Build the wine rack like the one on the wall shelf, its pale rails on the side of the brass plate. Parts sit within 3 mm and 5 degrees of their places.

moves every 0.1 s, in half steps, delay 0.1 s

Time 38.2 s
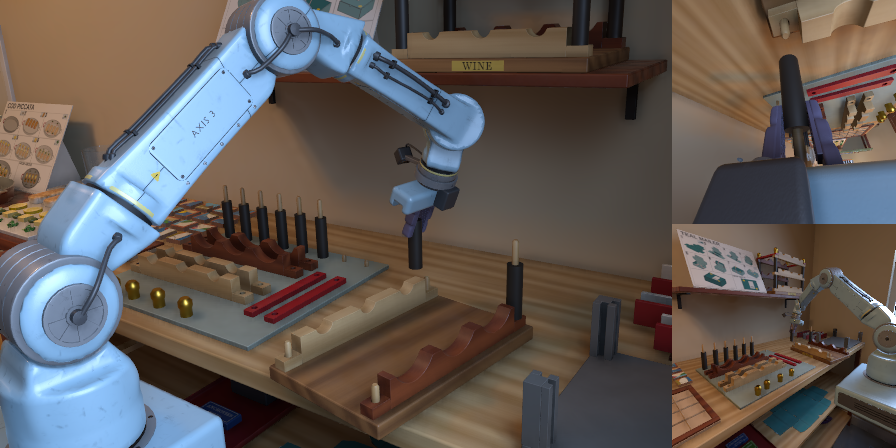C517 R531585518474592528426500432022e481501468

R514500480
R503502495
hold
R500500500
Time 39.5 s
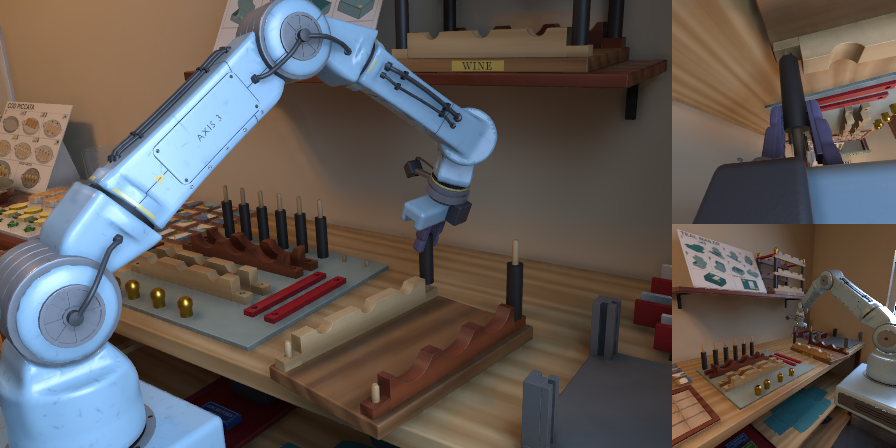C517 R534591514475592529427501432022e484503466

hold
hold
hold
R500502500500500500513
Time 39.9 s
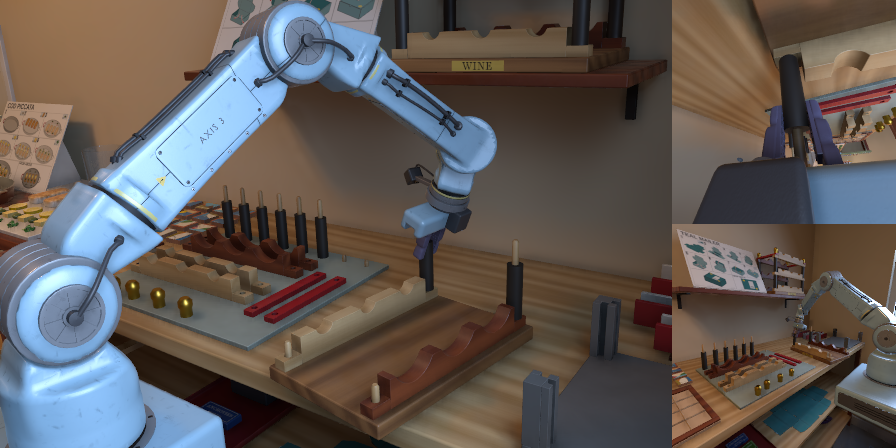C517 R534593514475593528427501432022e485504467

hold
hold
hold
R503490500
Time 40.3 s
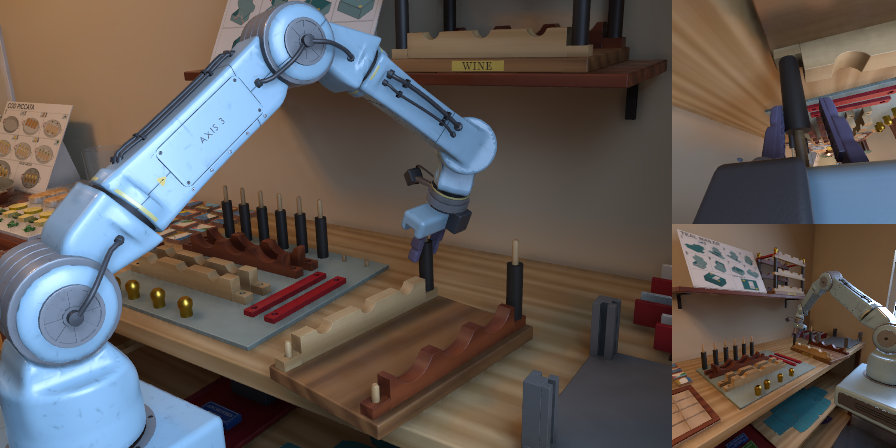C517 R534594514475593528427501432035e485504467

R508472496
R505460503500502500500
R492462519
R471476541500502500500
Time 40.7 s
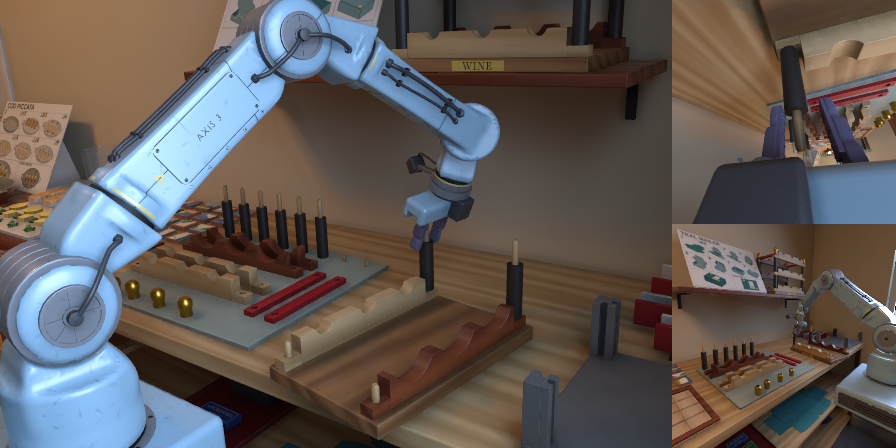C517 R535587515475592529426501432035e484502466

R452492561
R441504576500504500500
R438512584
R440518585500504500500
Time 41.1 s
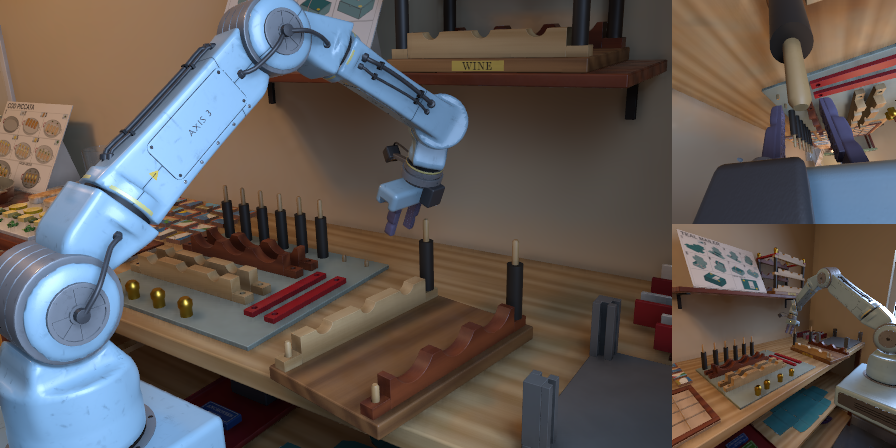C517 R524586529475592529425501434035e478501471

R441520583500504500500
R440520585500504500500
R439516589500504500500
R440514588
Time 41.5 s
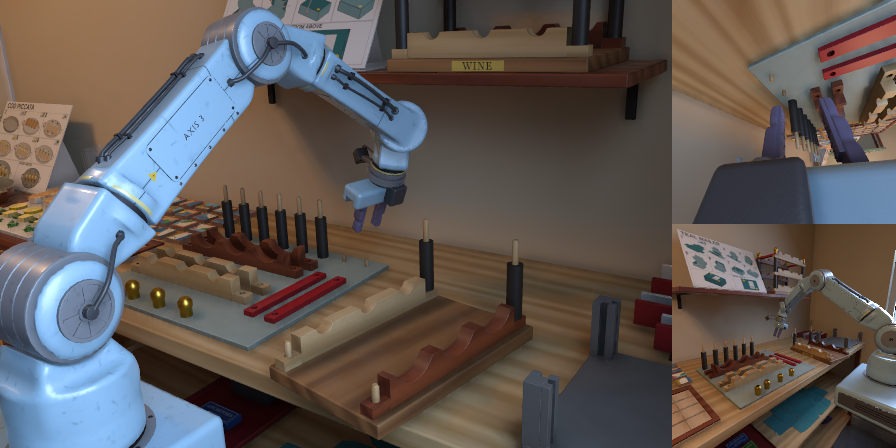C517 R510590548476593529423501436035e471505482

R443512587500502500500
R444508586500504500500
R446504587500504500500
R453500577500504500500
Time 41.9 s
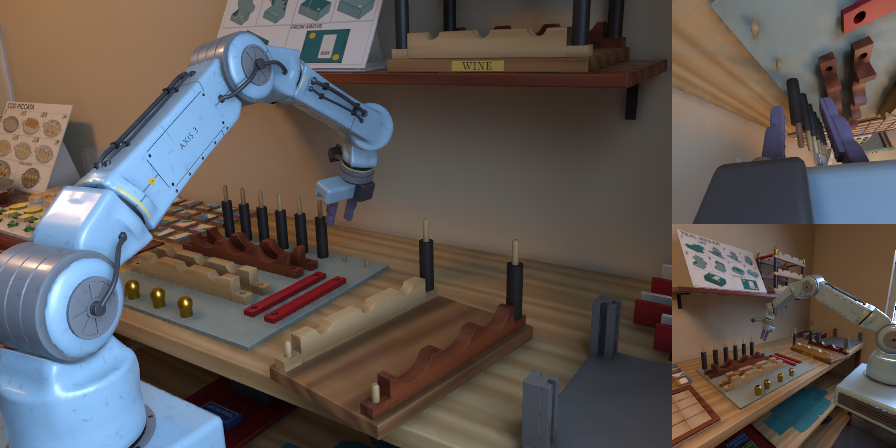C517 R498593567477593529421500438035e463512492

R465500556
R480500532
hold
R500500503
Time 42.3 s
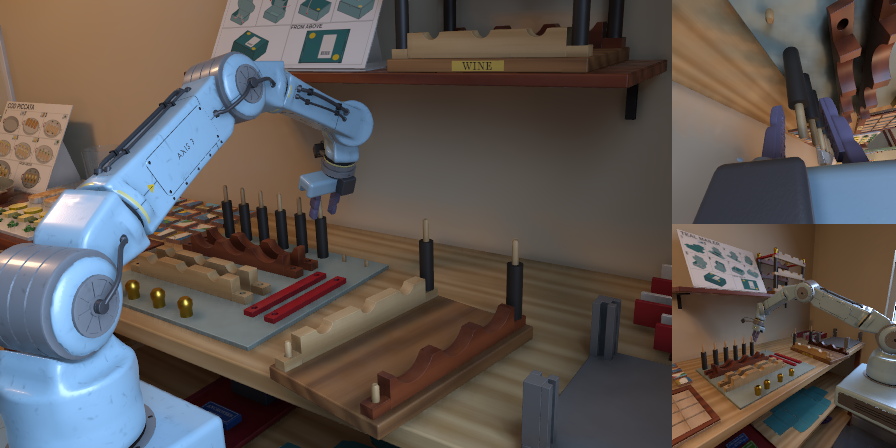C517 R491593578477593529421500439035e459520498

hold
hold
R495516504
R490532507
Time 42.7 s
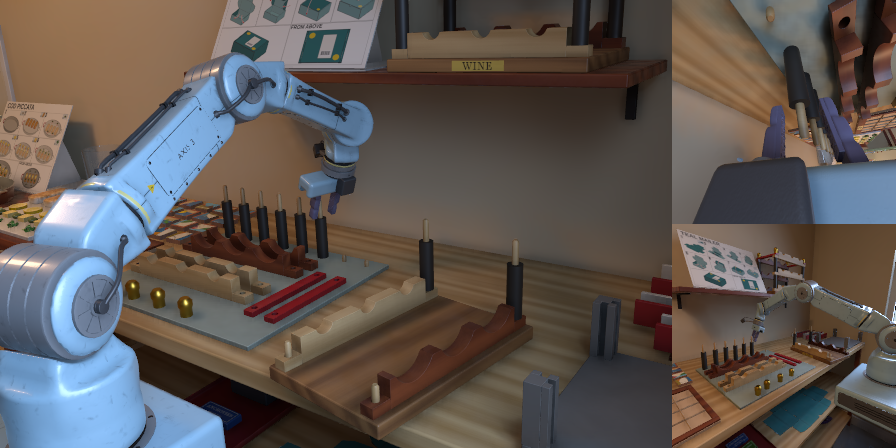C517 R491593578477593530421500439035e459520499

R486538510500500503500
R488532506
R495518504500500500500
hold
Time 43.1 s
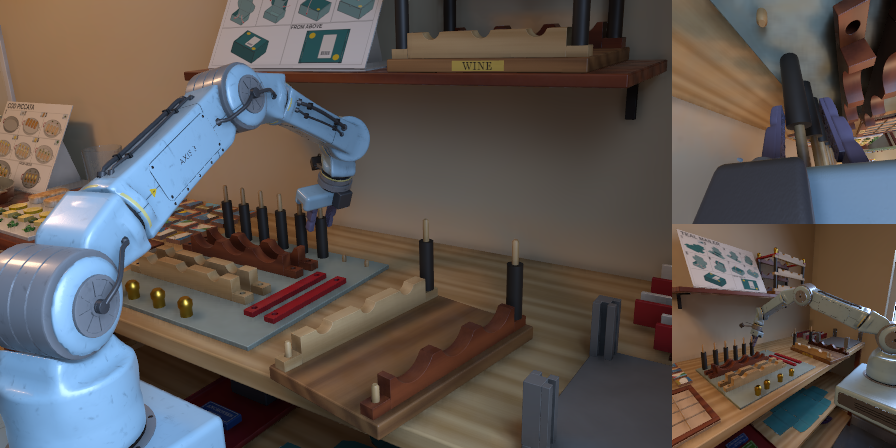C517 R488600579476592530421499439035e459523500

hold
R500500500500500500465
hold
hold
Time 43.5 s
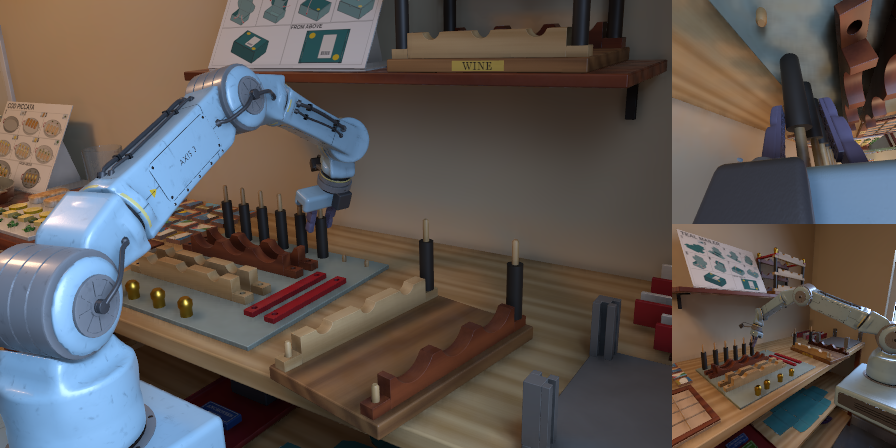C517 R488601580476593530421499439031e458524501

hold
hold
hold
R500496500
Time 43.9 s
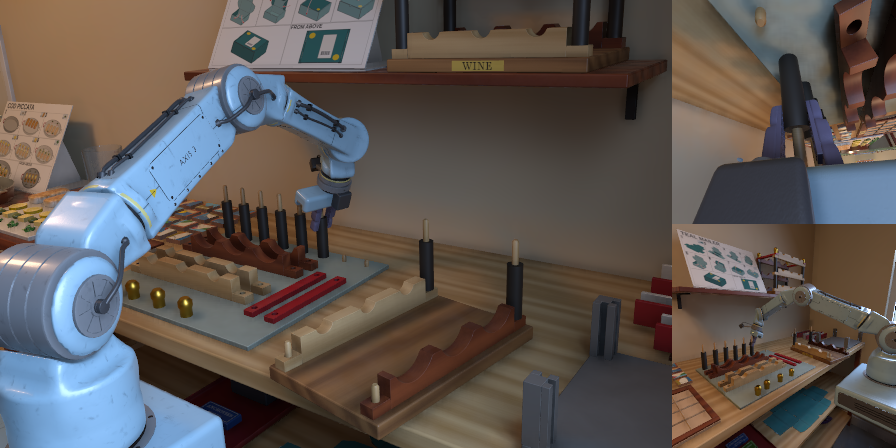C517 R488601580476593530421499439022e458524501

R501482498
R502468494
R502468472
R505476445500498500500
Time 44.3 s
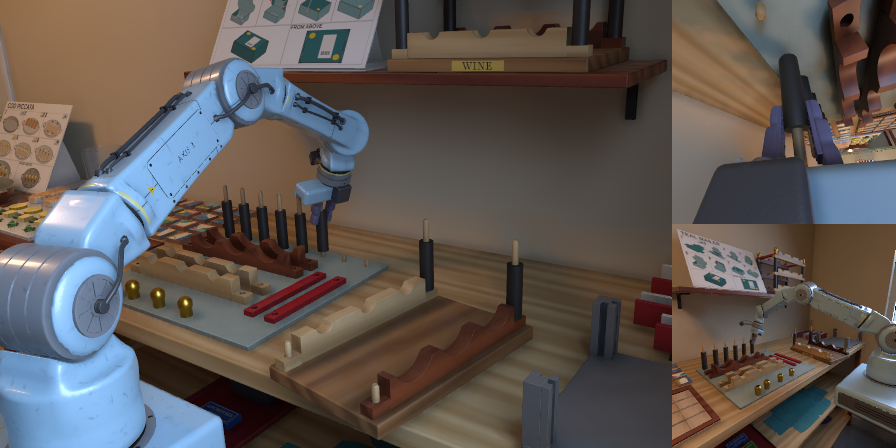C517 R489596578476593530421499439022e458522500

R508480420
R509480404
R509480396499498502500
R508480395
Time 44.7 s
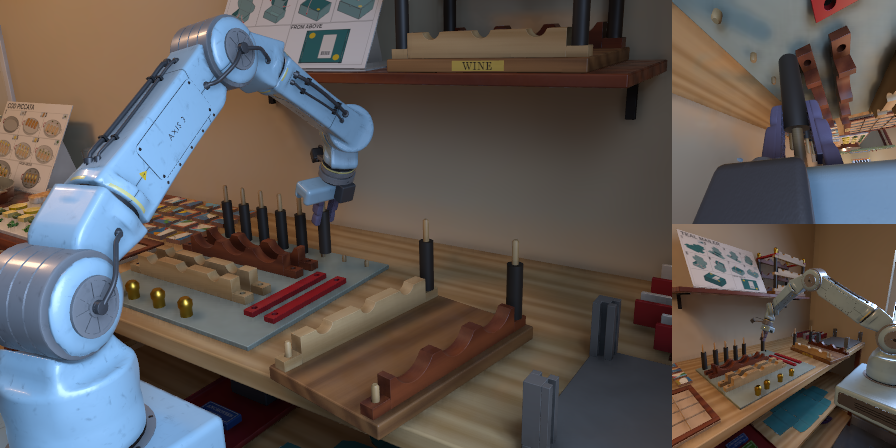C517 R490591560476592530421500438022e458506491

R511482395498498499500
R509484396498496499500
R511486398
R512486396499498502500
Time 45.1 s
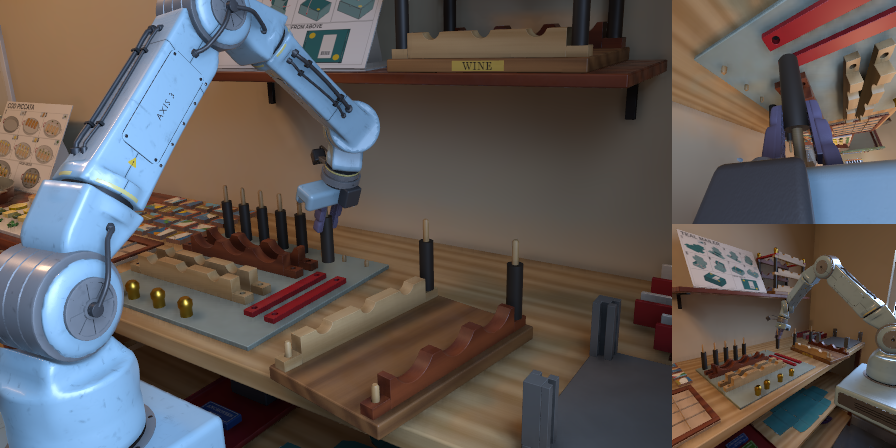C517 R493588537476593529423500437022e459492477

R511484398
R511486398500498500500
R511488398
R511488395499498502500
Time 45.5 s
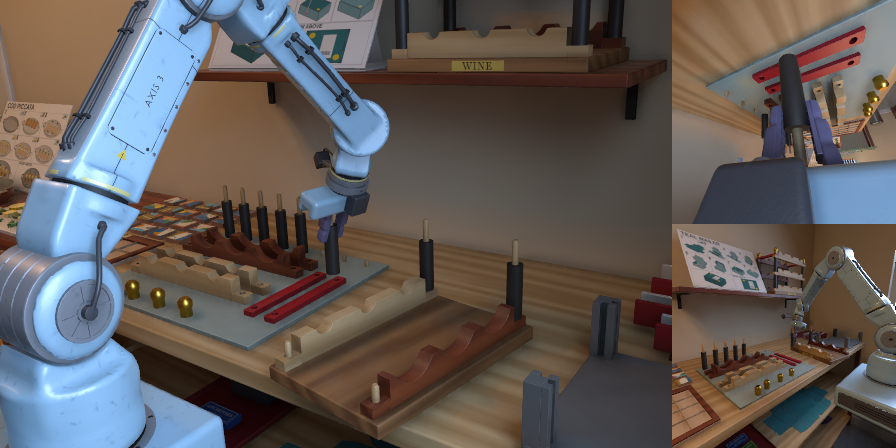C517 R495585514476592529423500436022e459483464

R512488396
R513490394499498502500
R513492394498496499500
R512492396
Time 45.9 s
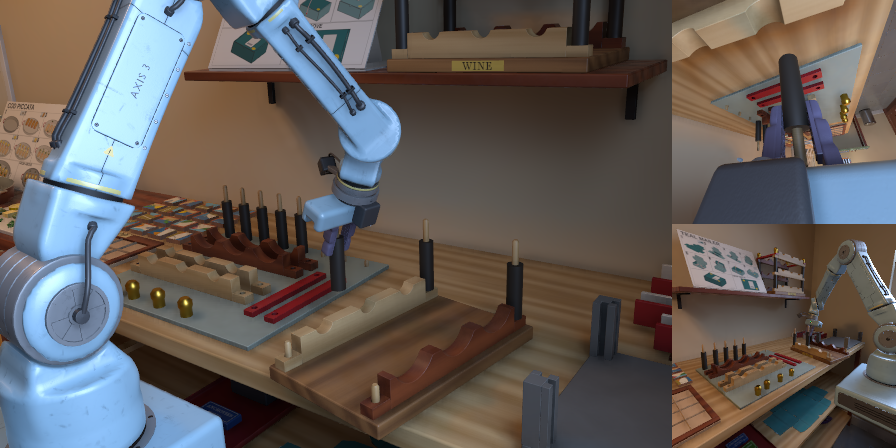C517 R498582491475592529424499435022e460477451

R514492397
R515494396499498502500
R514498397
R514500397500498500500
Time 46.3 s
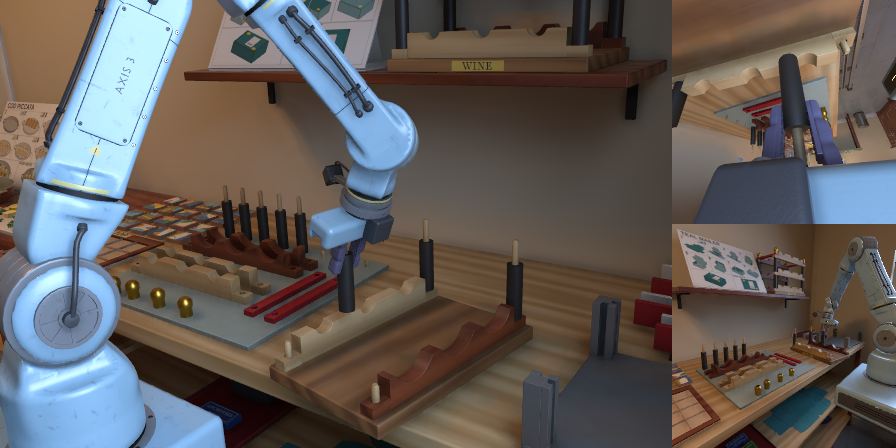C517 R501580468474593528425500433022e460473441

R517502397500498500500
R518506398
R519512401499498502500
R520516406
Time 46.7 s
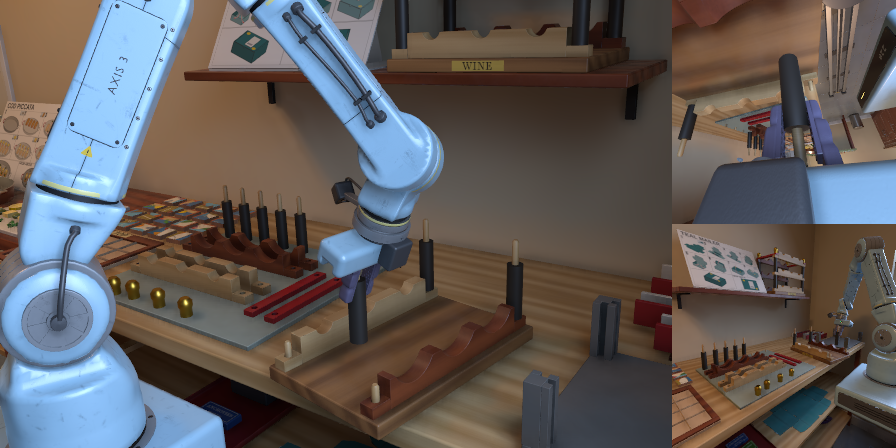C517 R505581445474592528426500433022e463472432

R518518429498498499500
R511516454
R505510476
R502504494
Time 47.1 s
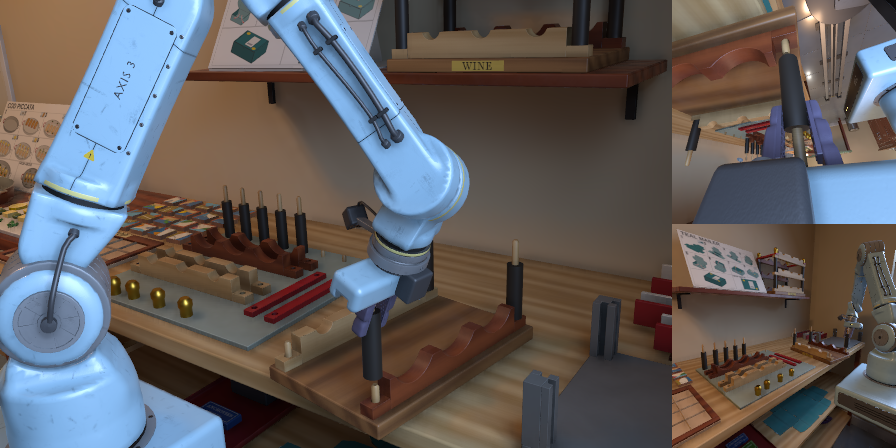C517 R508585431474593527427499432022e469475427

hold
hold
R500506500503500500500
R502512501
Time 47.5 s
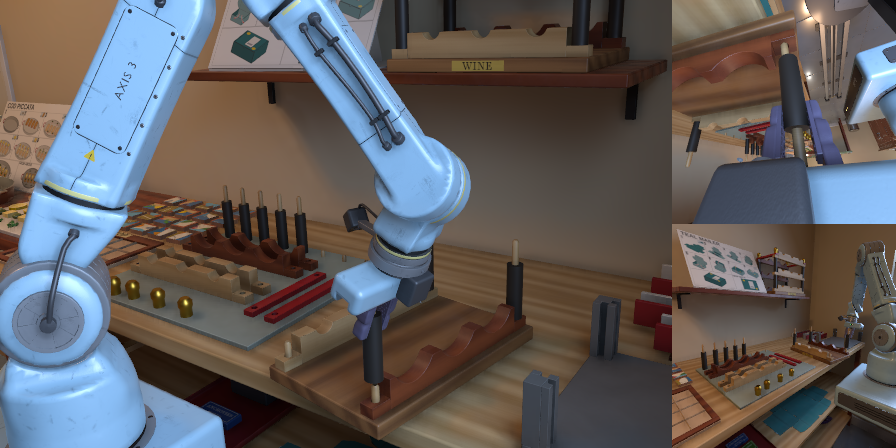C517 R508585431474593527427500432022e470475427

R502514501
R499516502
R500520500
R500522500
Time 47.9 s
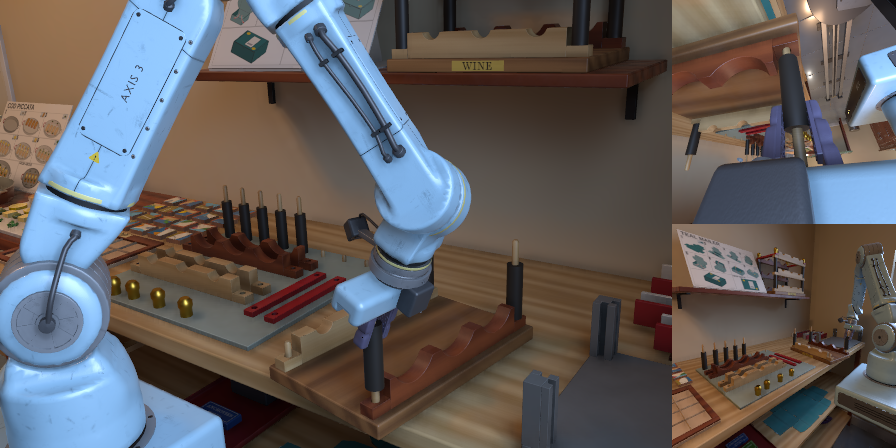C517 R508589431474592528427501432022e472476427

R500520500
R500518500
R500512500
hold
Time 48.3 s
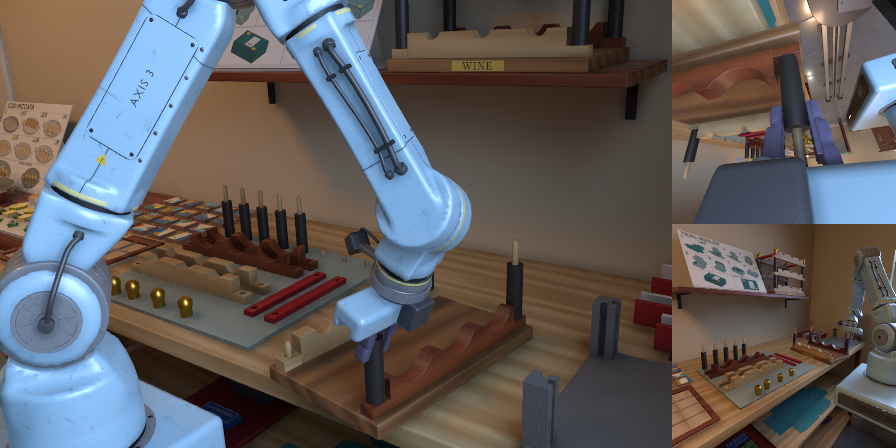C517 R508593431474592528427500432022e476478427

R500502500
hold
R500502500500500500513
hold
hold
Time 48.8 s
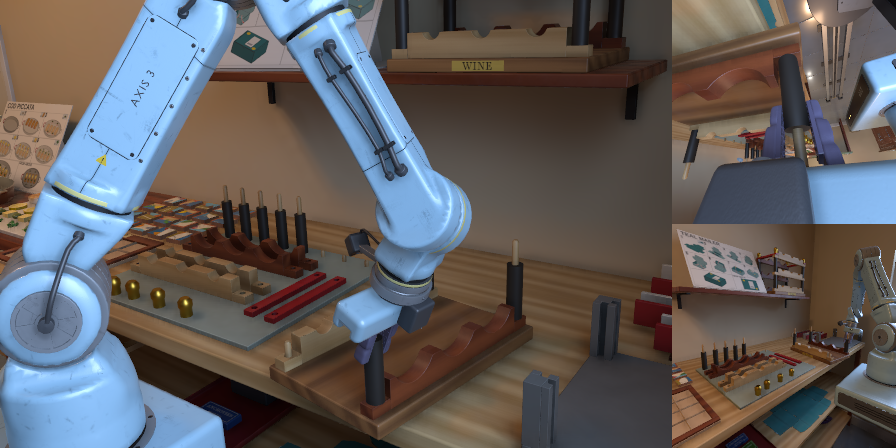C517 R508593431474592528427500432026e476479427

hold
R500498500
R503488507
R501478516
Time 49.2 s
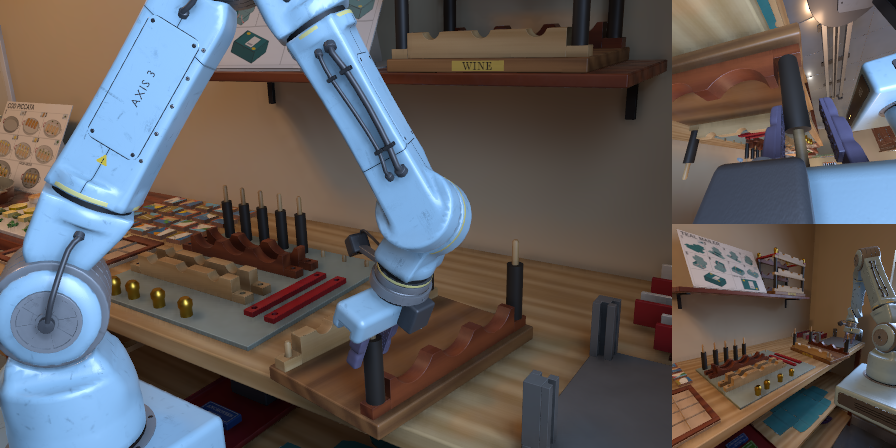C517 R508593431474592528427500432035e476479428

R491478540500502500500
R480482567
R474486589
R474492599500502500500
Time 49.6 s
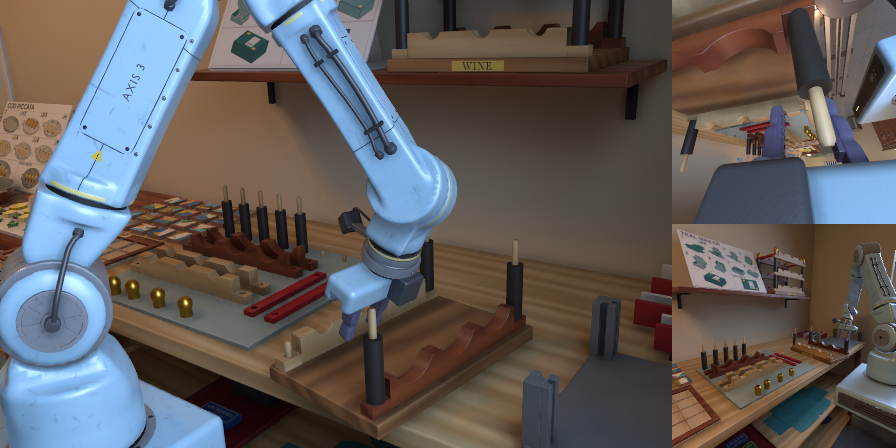C517 R505588443474592528426500432035e471476431

R476494603
R479496603501502498500
R479498605
R481500607500502500500
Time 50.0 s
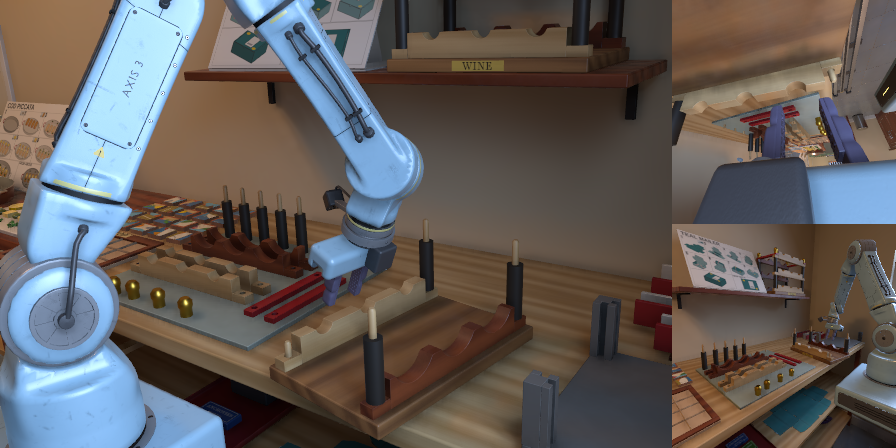C517 R500587465475593529425501433035e465475439

R482502605
R483502603500502500500e494512540
R484502606
R487504606502502501500
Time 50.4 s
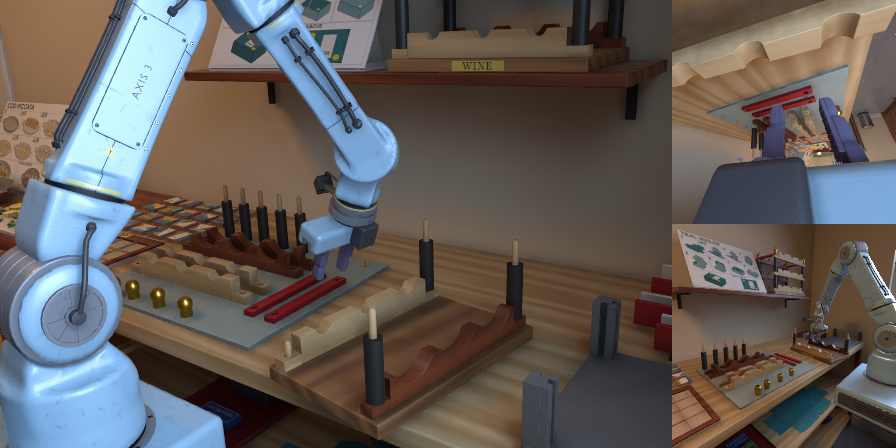C517 R496588489475593528424500434035e462477449

R485504607
R485504604501502498500
R486504603
R487504606500502500500
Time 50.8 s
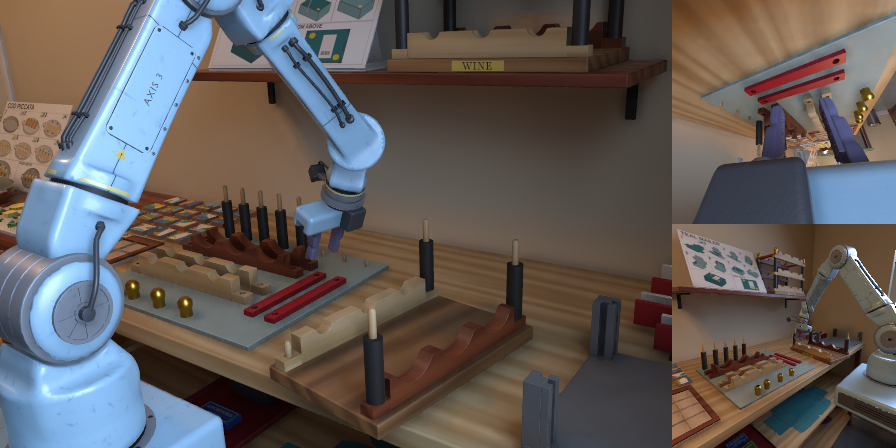C517 R492589512476593529424500435035e460482461

R488506604500504500500
R487506606
R485506604
R485506604500502500500
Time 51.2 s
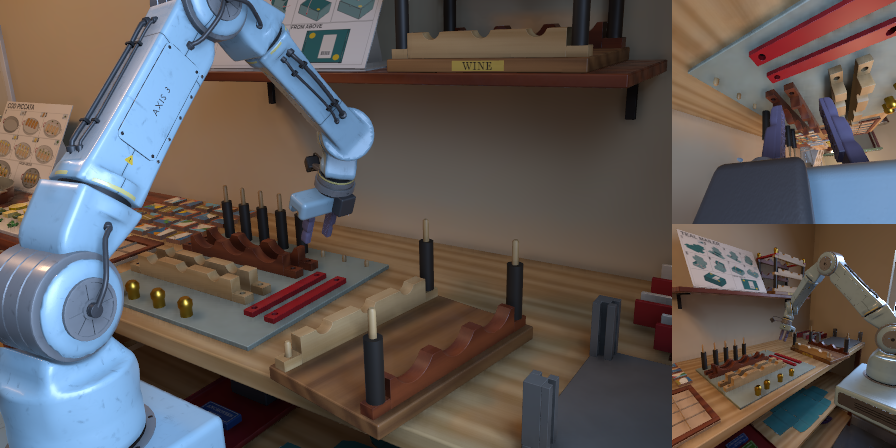C517 R489590536476593529423500437035e458489474

R486506603
R485506607501502498500
R485506604501502498500
R482504605
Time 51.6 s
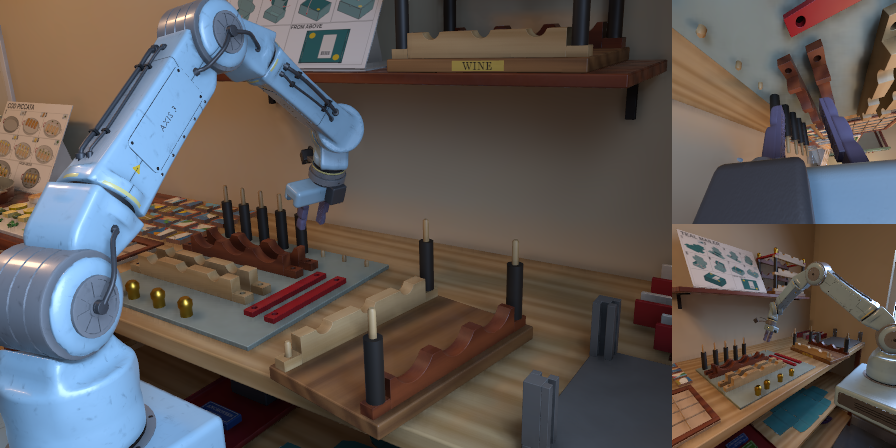C517 R485591559477593529422500438035e455500487

R482506602500502500500
R482506595
R486504576501502498500
R492502553503502500500
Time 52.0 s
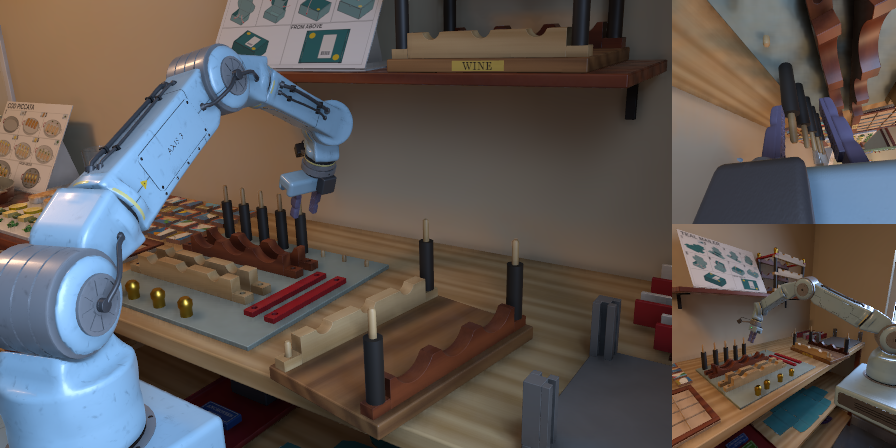C517 R481592581477593529421499439035e453516499

R496500527
hold
R500498500500500500500
hold
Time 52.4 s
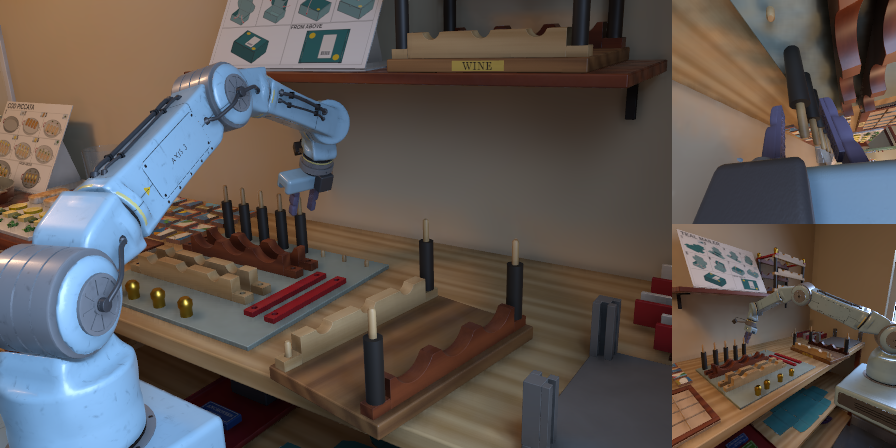C517 R480593586477593530421500439035e453523503

hold
R496518502
R491534506
R486540510
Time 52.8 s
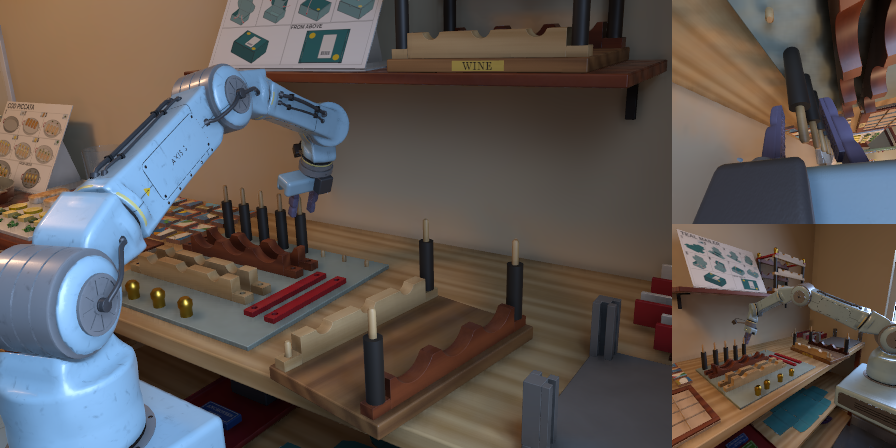C517 R479595587477593529421500439035e453524503

R487534508
R495518504
R500506500
R500500500
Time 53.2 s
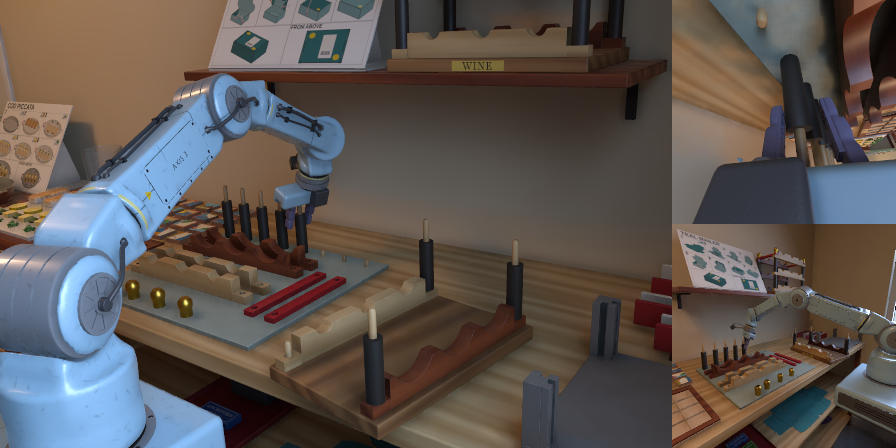C517 R477601588477593530421500439035e452527505

R500500500500500500465
hold
hold
hold
hold
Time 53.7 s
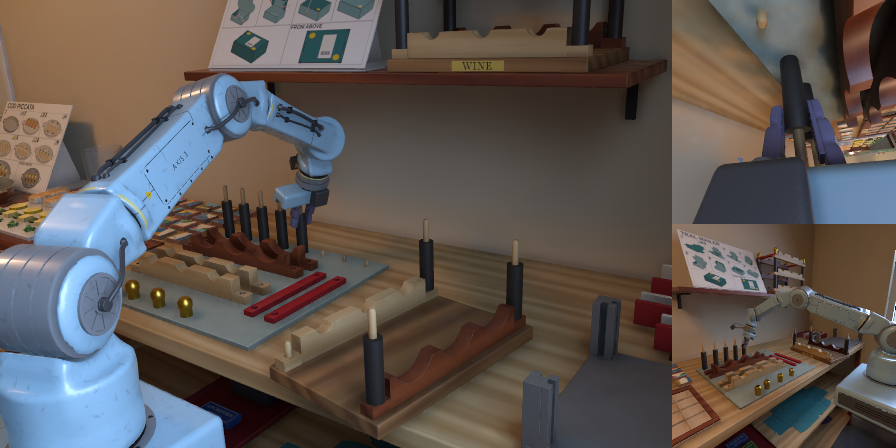C517 R477601588477593529421500439023e452527505

hold
R500488500
R500470500
R499456487500496500500
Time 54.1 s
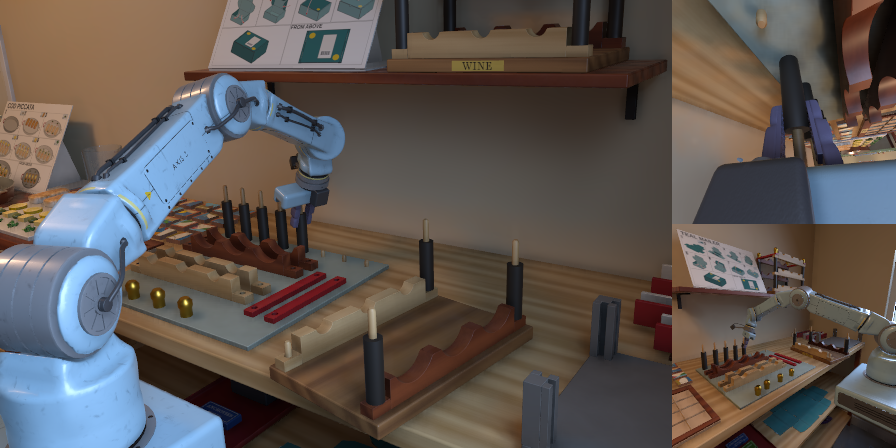C517 R477600588477593529421500439022e452527504

R498454464500492500500
R495458438500490500500
R494462415500488500500
R494470401499486502500
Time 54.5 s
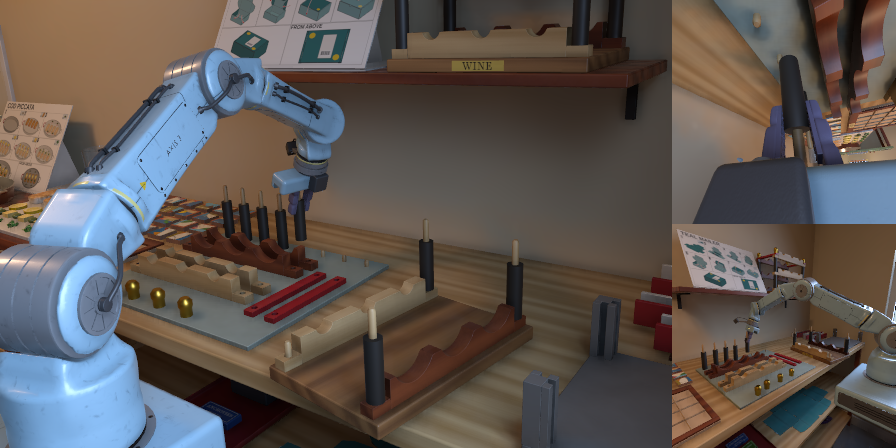C517 R477591581476593529424500435022e451515499

R495476396499484502500
R493482395499484502500
R493484395497484500500
R495488396498486499500
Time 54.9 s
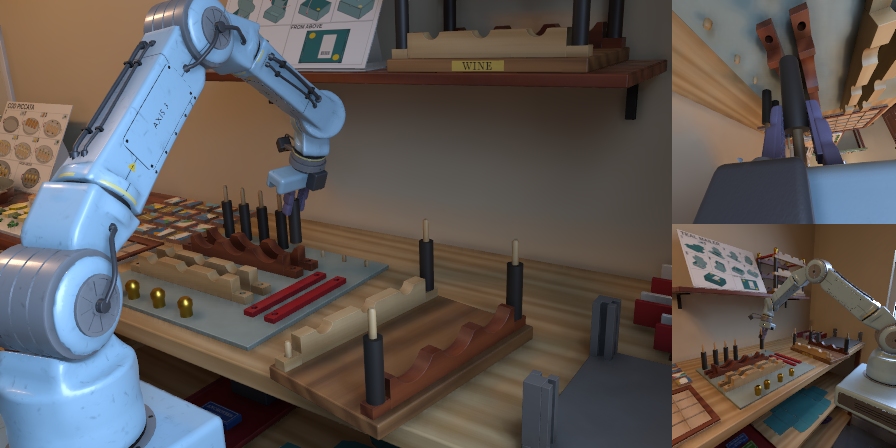C517 R476585558472592526431500427022e451497486

R498490396500486500500
R498490396499484502500
R499492394497484500500
R499494394497486500500
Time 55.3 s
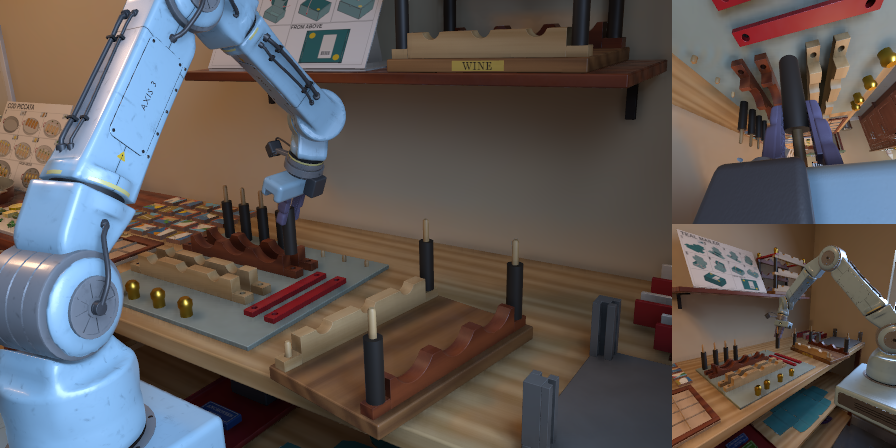C517 R475582535470593523440500420022e451485472

R501496395499486502500
R502496394500484500500
R501496395500484500500
R502498394499486502500
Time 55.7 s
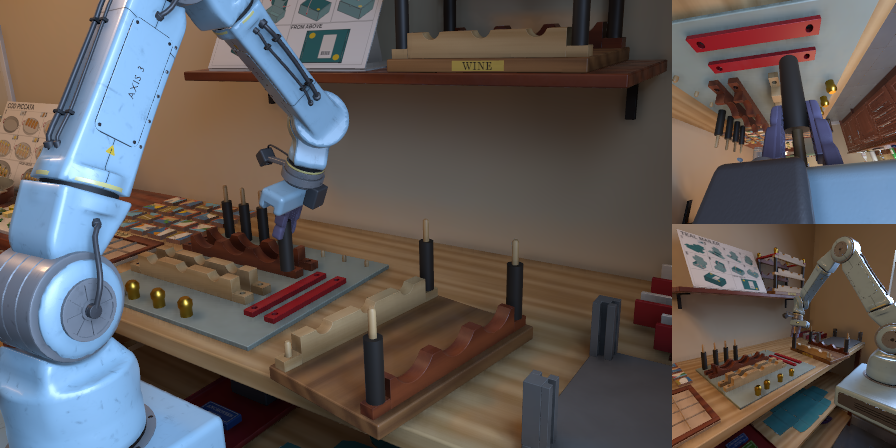C517 R475581512467593519449500414022e451477459

R506502394497486500500
R506504394498486499500
R506506394500484500500
R507510397499486502500
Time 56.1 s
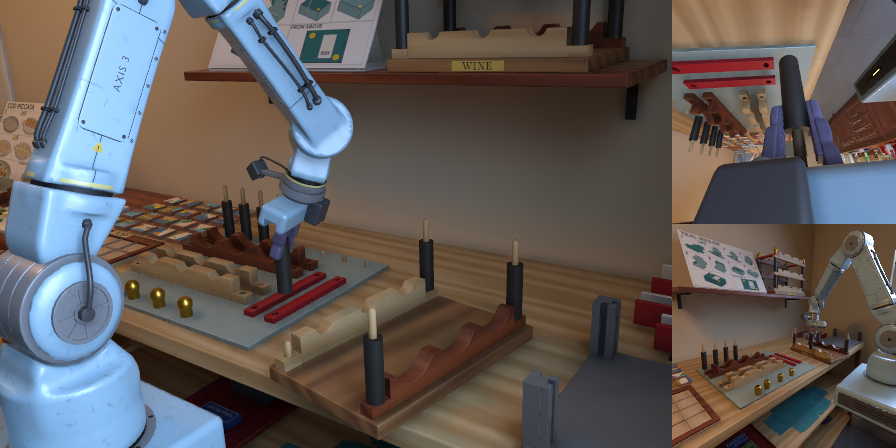C517 R476581488466593515459500409022e451472447

R509514401497486500500
R507516414498488499500
R505516437500492500500
R504512463500494500500
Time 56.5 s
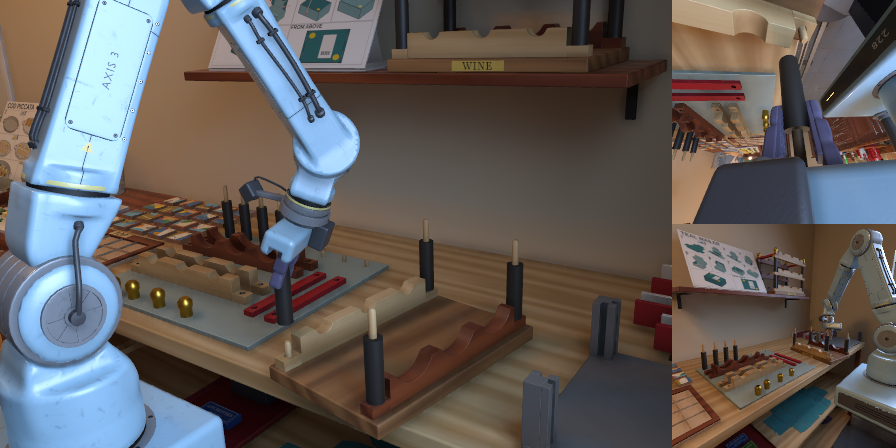C517 R477584467464593512469500405022e453470440

R502506484
hold
hold
hold
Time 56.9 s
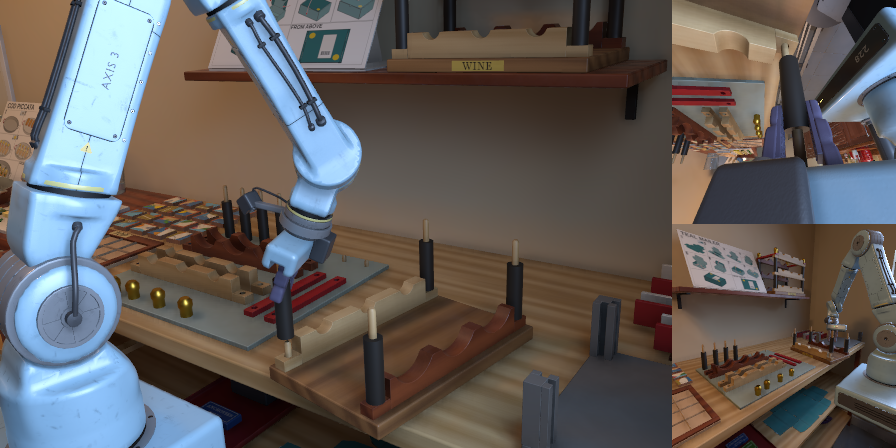C517 R477585462464593511471500404022e454470439

R500504503
R500510503
R502516501
R500518500
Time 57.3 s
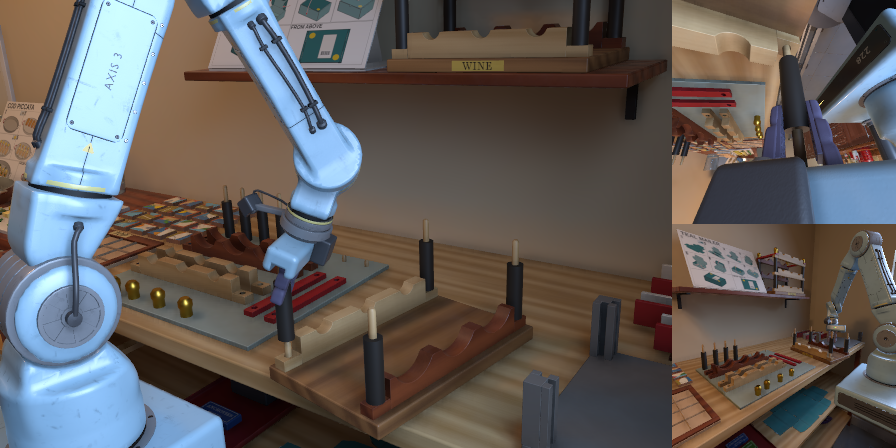C517 R477587462464593511471500404022e455471439

R500520500501500498500
R500522500
R500522500
R500518500
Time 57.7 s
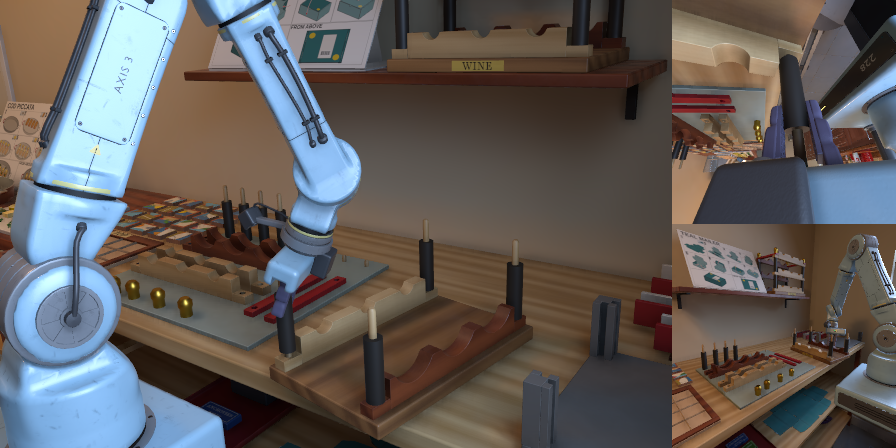C517 R477592462464593511471501404022e458472441

R500510500
hold
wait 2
R500502500500500500513
hold
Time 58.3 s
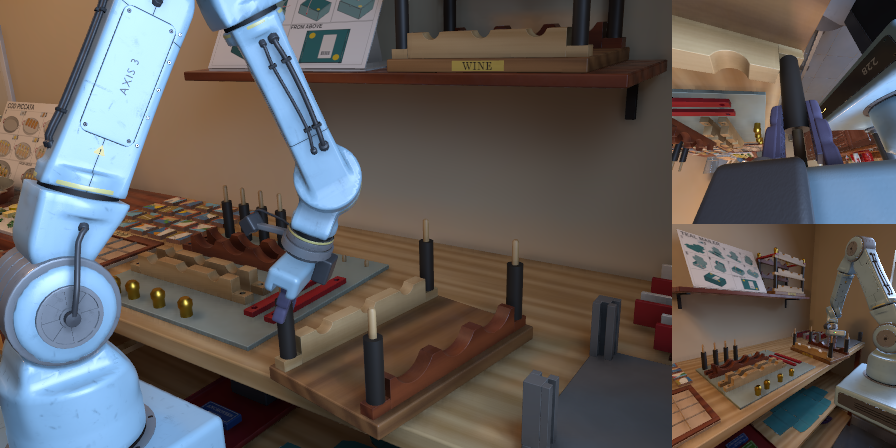C517 R477593462464593511471500404022e460474443

hold
hold
R499498502
R500488507
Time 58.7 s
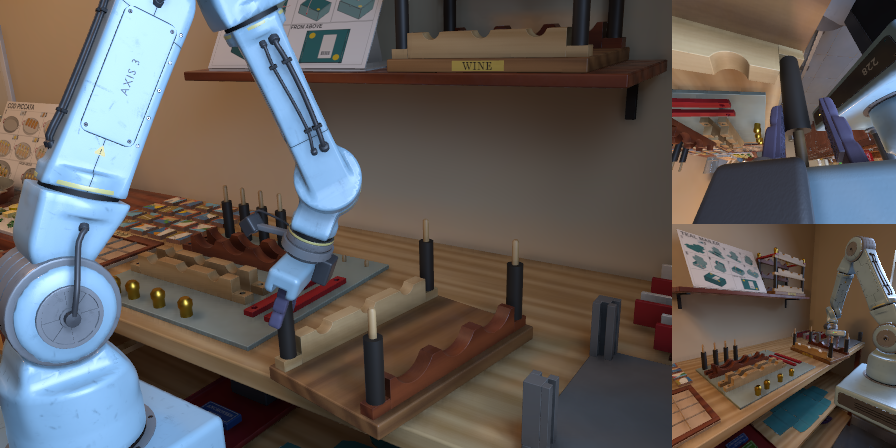C517 R477594462464593511471500404035e460474443

R496478512498502499500
R476480527498506496500
R455484549499508492500
R444492566497508490500
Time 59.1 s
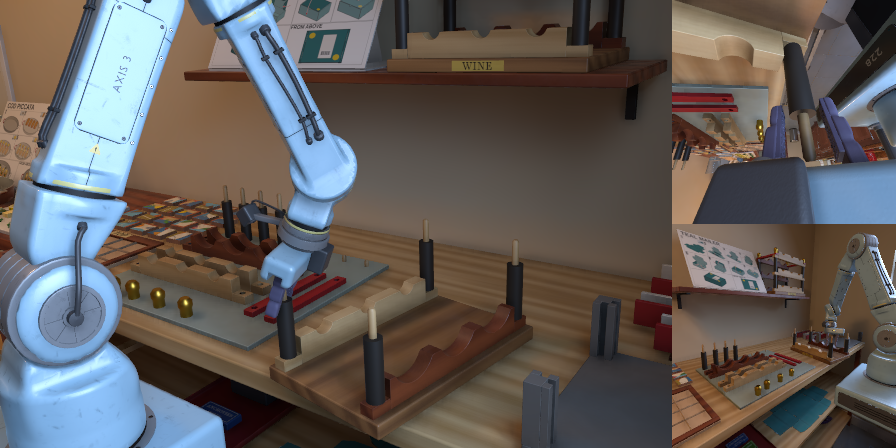C517 R475590466466593511469500405035e455472442

R441496576497508490496
R443502587497510490500
R449506589497510490500
R451510593497510490500
